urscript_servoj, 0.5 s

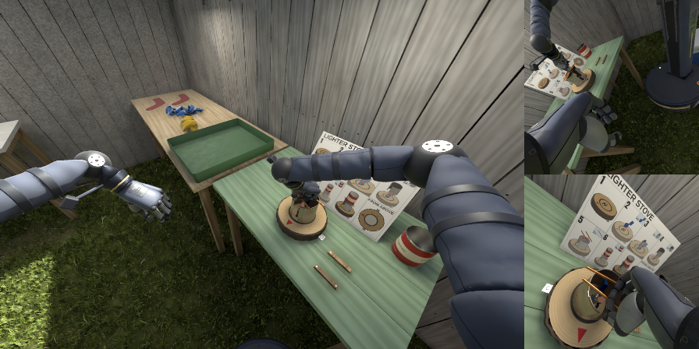R joints 94 28 -112 94 66 -98 135, 557 -201 142, -4 -3 -100, 39 -92 2, 0, tips 19 35 107, 19 51 108, 7 45 62, -10 43 55, -22 42 51. L joints 89 62 -98 88 125 -75 -85, 491 298 178, 1 3 -100, 23 97 3, 23, tips 15 -28 124, 21 -66 125, 4 -66 125, -12 -67 122, -27 -69 110. Torso joints 751. Base. Camera 135 -7 650, 75 -7 -65, -9 -100 0
servoj([1.6328, 0.4836, -1.9493, 1.6446, 1.1566, -1.7149, 2.3496]) # right
rq_move(255) # right
set_thumb([0.019, 0.035, 0.107]) # right
set_index([0.019, 0.051, 0.108]) # right
set_middle([0.007, 0.045, 0.062]) # right
set_ring([-0.010, 0.043, 0.055]) # right
set_little([-0.022, 0.042, 0.051]) # right
servoj([1.5460, 1.0806, -1.7037, 1.5324, 2.1881, -1.3133, -1.4793]) # left
rq_move(193) # left
set_thumb([0.015, -0.028, 0.124]) # left
set_index([0.021, -0.066, 0.125]) # left
set_middle([0.004, -0.066, 0.125]) # left
set_ring([-0.012, -0.067, 0.122]) # left
set_little([-0.027, -0.069, 0.110]) # left
set_torso([0.751])
set_base([0.000, 0.000, 0.0000])

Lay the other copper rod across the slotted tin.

servoj([1.6672, 0.5602, -2.0022, 1.7811, 1.0229, -1.5754, 2.2502]) # right
set_thumb([0.020, 0.041, 0.104]) # right
set_index([0.021, 0.045, 0.103]) # right
set_middle([0.007, 0.045, 0.063]) # right
set_ring([-0.010, 0.042, 0.056]) # right
servoj([1.5482, 1.0808, -1.7030, 1.5329, 2.1884, -1.3155, -1.4775]) # left
rq_move(192) # left
set_ring([-0.012, -0.067, 0.121]) # left
set_little([-0.027, -0.069, 0.109]) # left
set_torso([0.749])
set_base([0.000, 0.000, 0.0001])
